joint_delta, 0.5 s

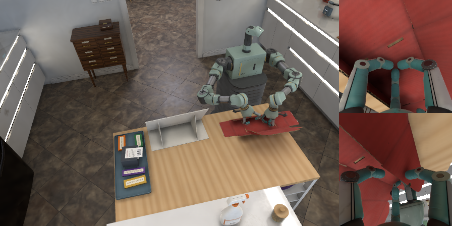R joints 79 44 -65 98 -114 100 86, 532 -152 47, 10 47 -88, -45 81 38, 48, tips 0 -33 134, 26 16 133, -28 17 134. L joints 95 2 -94 65 -118 107 25, 564 -34 2, 1 -1 -100, 100 -6 1, 11, tips 0 14 133, 11 -7 133, -11 -7 133. Torso joints 246. Base. Camera 1558 -893 1370, -69 9 -72, 21 97 -8

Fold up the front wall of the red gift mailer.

R533585485697413508549499t500501501i501496500m499500500 L484499496500496490506519t500501501i514494509m488497508 B500500500
